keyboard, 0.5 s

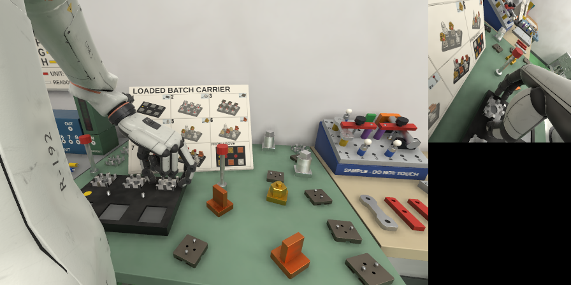R -134 310 474, 0 100 -1, 100 0 -8, 66, tips 21 22 177, 34 110 178, 9 110 178, -14 57 89, -31 56 80. Base. Camera 1180, 0 40 92, 100 1 0

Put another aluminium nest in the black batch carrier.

> d15 r67 w9 i1 q1 x2 thumb 0 1 0 index 0 -1 0 ring 0 0 3 little 0 0 4
